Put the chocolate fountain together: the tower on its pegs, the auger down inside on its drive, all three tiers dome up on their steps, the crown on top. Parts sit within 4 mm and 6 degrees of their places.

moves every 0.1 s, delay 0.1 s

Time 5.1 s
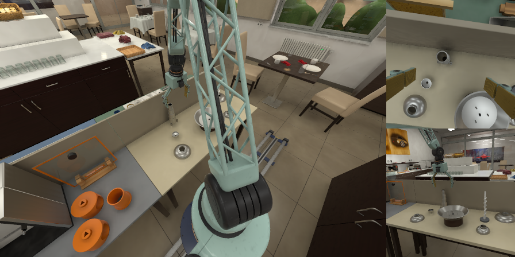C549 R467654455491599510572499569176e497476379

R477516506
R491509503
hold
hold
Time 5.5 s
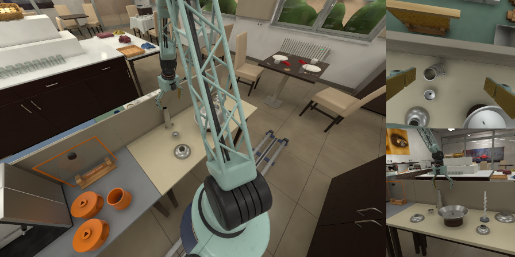C549 R456661458490599511572499569176e490482383

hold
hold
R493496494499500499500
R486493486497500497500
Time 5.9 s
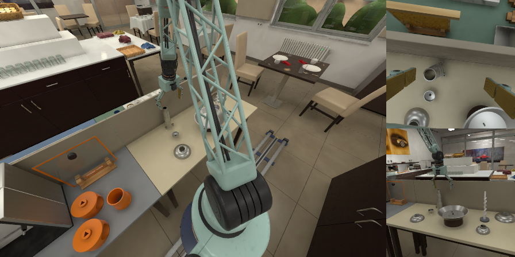C549 R456661458489599511572500569176e490482383

R478493479496500496500
R476497477496500496500
R482504483
R491509491
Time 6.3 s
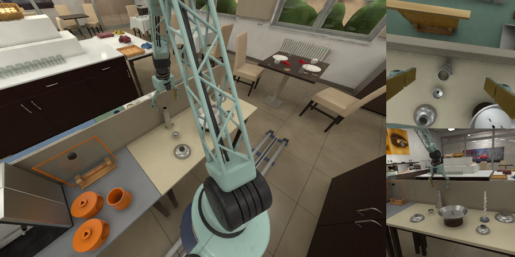C549 R448658450494600507572500569176e484481379

R498508497
hold
hold
hold
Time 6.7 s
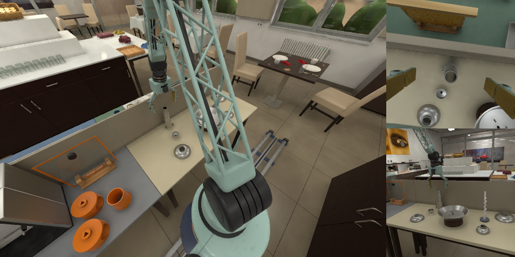C549 R445661448495600506572500569176e481482379

hold
hold
hold
R500513500
R500527500
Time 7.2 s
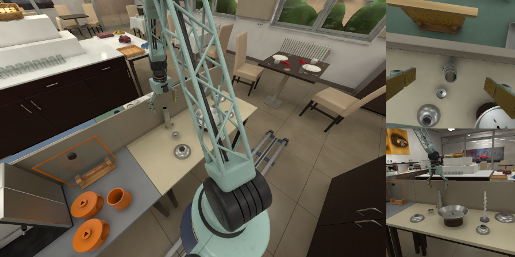C549 R445661448494600506572500569176e482482379

R499541501
R500545500500500500500
R500547500
R500545500
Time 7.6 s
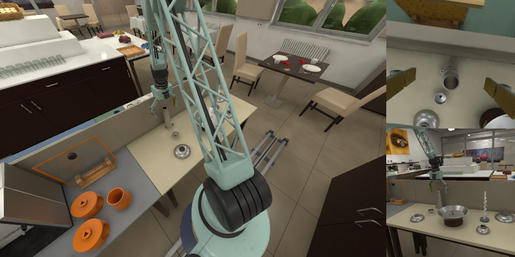C549 R445676448495600505572500569176e478491387

R500534500
R500522500
R500510499
hold
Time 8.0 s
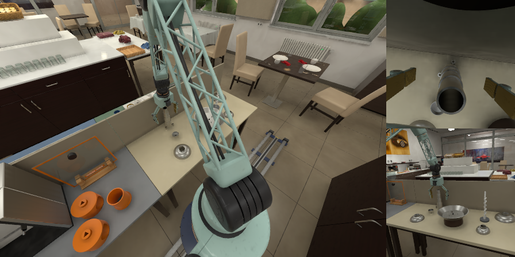C549 R445691448495600505572500569176e474502395

hold
hold
R500500501500500500460
R500500500500500500460
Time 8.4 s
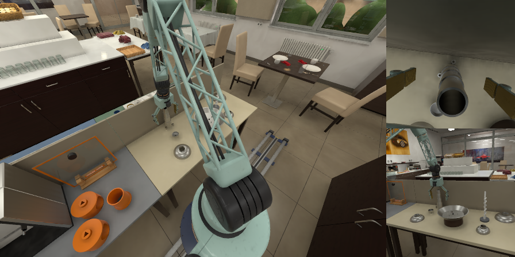C549 R445692448494600506572500569176e474502395

R500500500500500500460
R500500500500500500460
R500500500500500500460
R500500500500500500460
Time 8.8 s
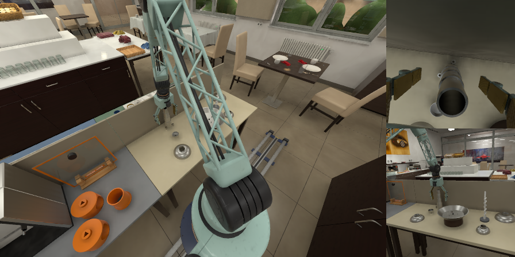C549 R445691448494600506572500569147e474502395

R500500500500500500460
R500500500500500500460
R500500500500500500460
R500500500500500500460
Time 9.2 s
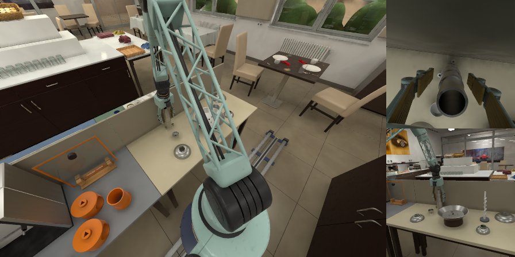C549 R445691448494600506572500569090e474502395

R500500500500500500462
hold
hold
hold
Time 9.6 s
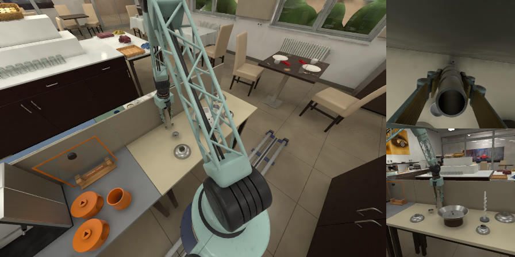C549 R445691448494600506572500569051e474502395

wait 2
R502487500
R505473500
R514459500500499500500
R524454501500498500500
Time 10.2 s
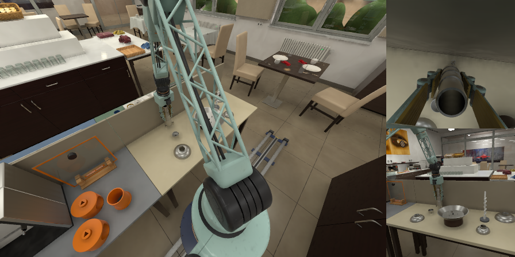C549 R447684448494600506572500569051e475498393

R534457501499493500500
R541462501499488500500
R545470501499486499500
R548474500499486499500
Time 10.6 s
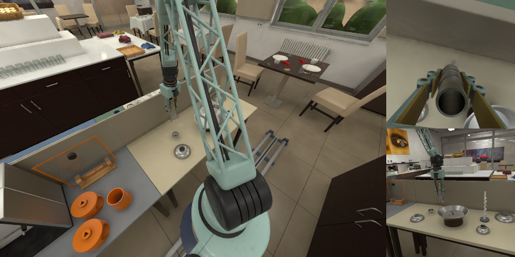C549 R459669448493600506565500576051e489485385

R551478501500485499500
R553482501500485499500
R553485501499486499500
R553487501499486498500
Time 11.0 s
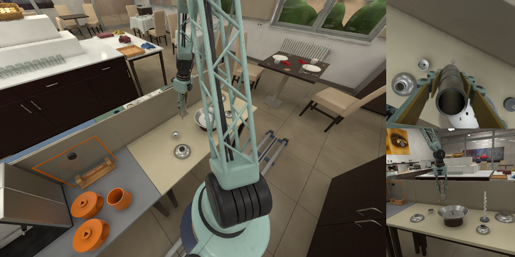C549 R483659449491600504544500590051e504477382

R554490501500485498500
R555493501500485499500
R555495501500486499500
R554497501500486498500
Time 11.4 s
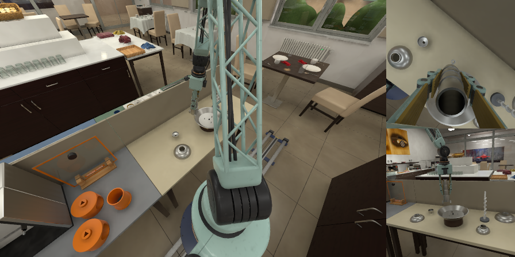C549 R506655449491600502523500597051e519474381

R555500500500487498500
R554505500500489498500
R546513501
R535520501500498498500
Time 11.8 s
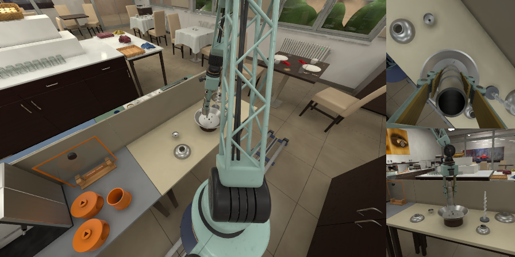C549 R529657450490600501506500600051e533474382

R519522500
R506520500
R500512500
hold
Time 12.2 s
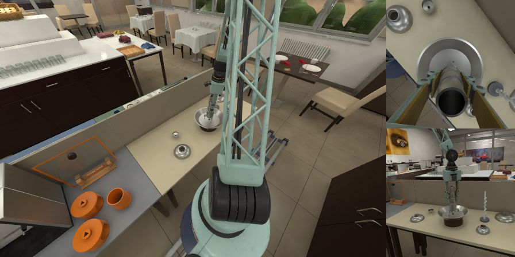C549 R536666450492600500505500600051e539480388

hold
hold
hold
hold
hold
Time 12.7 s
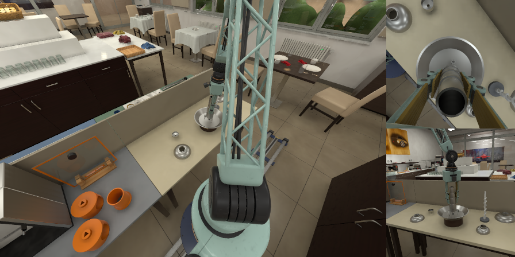C549 R536666450492600501505500600051e539480389

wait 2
R500499500
R500500499
R500502499
R500504499
R500504500
R500504500
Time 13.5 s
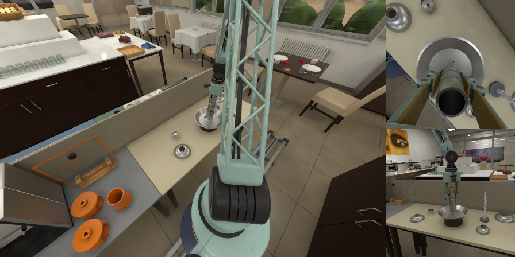C549 R536668449492600501505500600051e539481390

R500504500
R500504500
R500504500
R500504500
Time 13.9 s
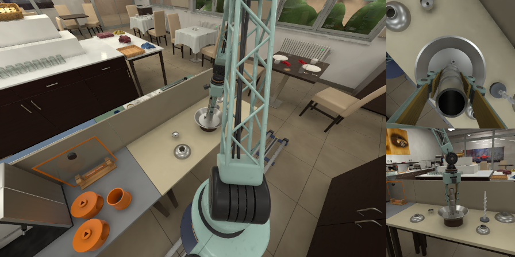C549 R536670450492600501505500600051e539483391

R500505500
R500504500
R500503500
hold
